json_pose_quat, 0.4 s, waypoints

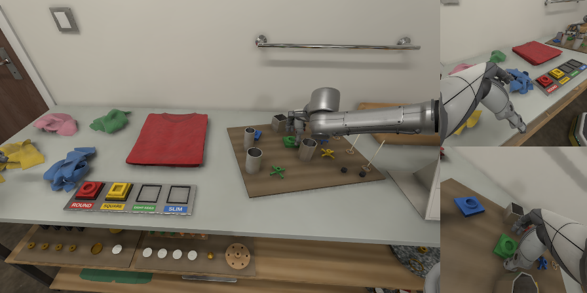R 689 -466 50, 2 0 -100, 96 -28 2, 70, tips 12 8 134, 26 94 135, 7 94 136, -11 43 71. L 640 490 147, -26 -42 -87, -85 53 0, 104, tips 9 10 133, 25 -112 135, 7 -113 135, -11 -113 131. Base. Head -15 40. Camera 138 -21 536, 74 -20 -64, -26 -97 0
{"right": {"position": [0.689, -0.466, 0.050], "rotation": [0.008, 0.798, 0.602, 0.007], "gripper": 0.070, "thumb": [0.012, 0.008, 0.134], "index": [0.026, 0.094, 0.135], "middle": [0.007, 0.094, 0.136], "ring": [-0.011, 0.043, 0.071]}, "left": {"position": [0.640, 0.490, 0.147], "rotation": [0.226, 0.467, -0.846, 0.127], "gripper": 0.104, "thumb": [0.009, 0.010, 0.133], "index": [0.025, -0.112, 0.135], "middle": [0.007, -0.113, 0.135], "ring": [-0.011, -0.113, 0.131]}, "base": [0.000, 0.000, 0.000], "head": [-0.260, 0.695]}

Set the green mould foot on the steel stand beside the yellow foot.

{"right": {"position": [0.689, -0.466, 0.029], "rotation": [0.007, 0.798, 0.602, 0.006], "thumb": [0.011, 0.008, 0.134]}}
